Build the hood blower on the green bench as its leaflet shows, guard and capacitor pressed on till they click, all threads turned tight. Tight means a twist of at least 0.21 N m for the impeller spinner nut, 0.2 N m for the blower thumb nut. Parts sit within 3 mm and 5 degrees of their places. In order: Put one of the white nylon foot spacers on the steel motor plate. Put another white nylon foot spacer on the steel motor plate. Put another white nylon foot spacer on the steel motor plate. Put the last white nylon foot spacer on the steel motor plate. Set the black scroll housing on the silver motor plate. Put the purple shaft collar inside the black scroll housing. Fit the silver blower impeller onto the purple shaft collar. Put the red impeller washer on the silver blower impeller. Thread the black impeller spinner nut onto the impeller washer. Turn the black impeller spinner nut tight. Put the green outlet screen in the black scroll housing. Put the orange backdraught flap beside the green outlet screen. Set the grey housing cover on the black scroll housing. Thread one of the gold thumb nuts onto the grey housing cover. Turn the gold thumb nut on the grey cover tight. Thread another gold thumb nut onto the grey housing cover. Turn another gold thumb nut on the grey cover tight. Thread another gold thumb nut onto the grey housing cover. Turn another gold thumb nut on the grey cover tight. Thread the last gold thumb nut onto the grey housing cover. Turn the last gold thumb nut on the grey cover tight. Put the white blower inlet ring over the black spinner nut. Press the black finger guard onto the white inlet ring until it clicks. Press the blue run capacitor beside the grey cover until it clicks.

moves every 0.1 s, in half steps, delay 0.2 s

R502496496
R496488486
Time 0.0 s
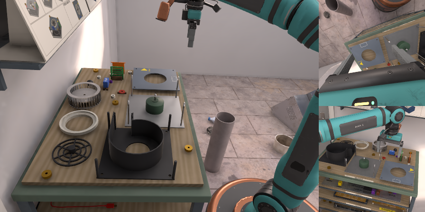C534 R540577491500600500492500400110

R482476469500498500500
R465460442500494500500
R450444418500492500500
R440434400500490500500
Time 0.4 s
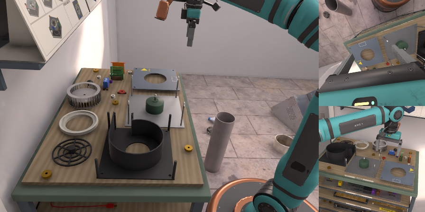C534 R538574488500600500493500400110

R435430392501488502500
R433432389501488502500
R433434389498488501500
R437440398498490501500
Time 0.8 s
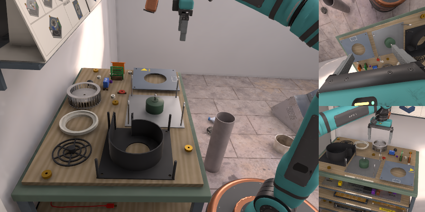C534 R527564471500600501499501400110

R444450410498492501500
R457462430498494501500
R469472449
R482482469
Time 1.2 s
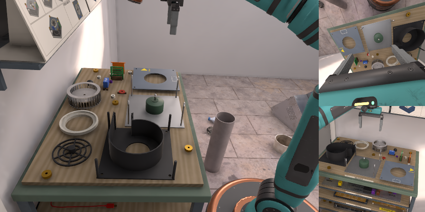C534 R516554454500600501505501400110

hold
R501496494500500500500
hold
R502498499
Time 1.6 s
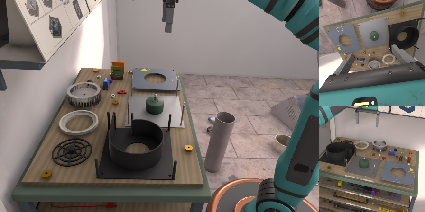C534 R512551449500600500506500400110

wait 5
R505496497
hold
hold
hold
R502496499500500500460
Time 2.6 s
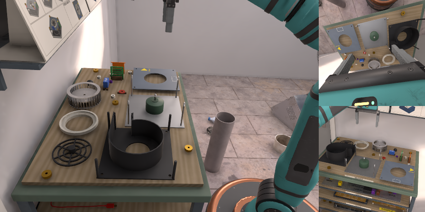C534 R513551448500600500506500400110

R503496498500500500460
R503496498500500500460
R503498498500500500460
R501498497500500500464
hold
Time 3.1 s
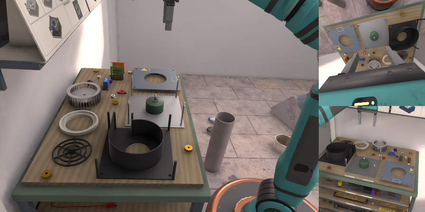C534 R513551448500600500506500400060

hold
hold
R502502499
R490518499500506504500
R473540503500514507500
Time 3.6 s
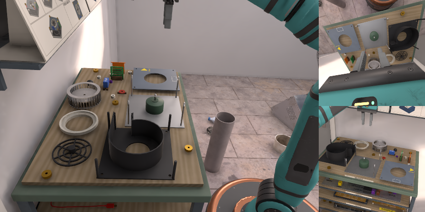C534 R512551448500600500506500400034

R449568509500528512500
R430588517502540518500
R416600525504550524500
R412602530506558527500
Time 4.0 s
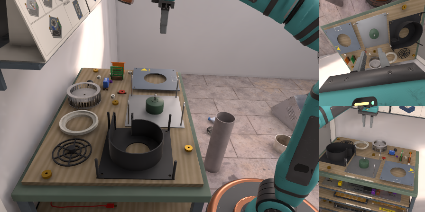C534 R506559450496600500496500400034

R411606531508562528500
R410608527512566530500
R413610520516566528500
R417612515518564529500
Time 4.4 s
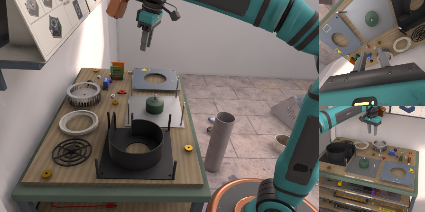C534 R493575454484598506466500406034

R420614513521562525500
R423614514520556520500
R428614518518548517500
R435612521515536512500
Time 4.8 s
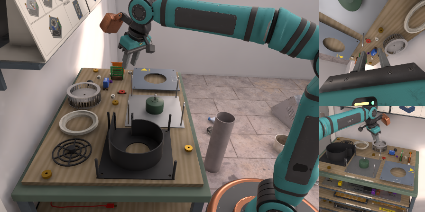C534 R478595458474594524432500426034

R447602525510522508500
R460586523
R473562520
R484542515
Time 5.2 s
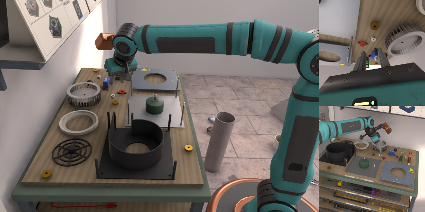C534 R466616462475589539416500445034

R493520507
hold
hold
hold
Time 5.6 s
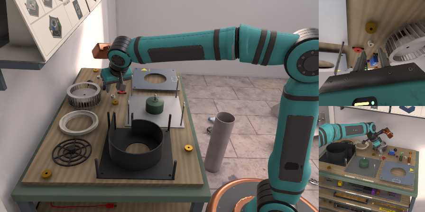C534 R462625465475588540416500446034

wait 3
R500516500
R500532500498502501500
R500540500
R502532499
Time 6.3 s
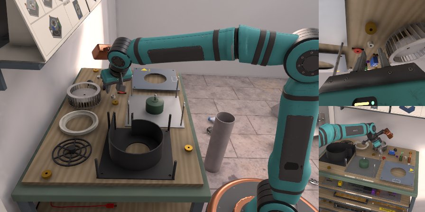C534 R461628465475588540416500446034

R503518498
hold
hold
R501496497
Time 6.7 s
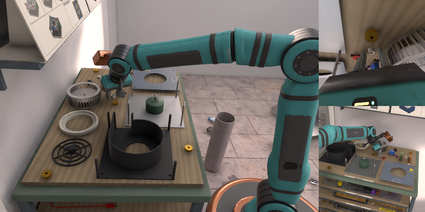C534 R461632465475588539415499447034

R501496497500500500479
hold
hold
hold
hold
